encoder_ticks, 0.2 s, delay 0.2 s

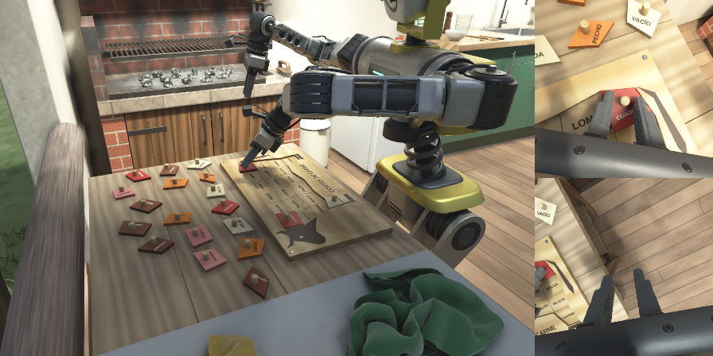R joints 137 104 -115 127 -93 102 33, 315 -422 171, 24 -4 -97, -15 -99 0, 25. L joints 92 -18 -110 89 -126 66 92, 377 -210 33, 51 -27 -82, -49 -87 -1, 25. Torso joints 389. Base. Camera 613 746 498, -26 -84 -47, -95 30 0
3612,3226,740,3494,985,3205,2420,25,3093,1843,795,3058,619,2801,3091,25,389,0,0,2048

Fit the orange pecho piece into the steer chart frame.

3611,3226,740,3494,985,3204,2420,25,3113,1860,818,3064,647,2798,3054,25,389,0,0,2048
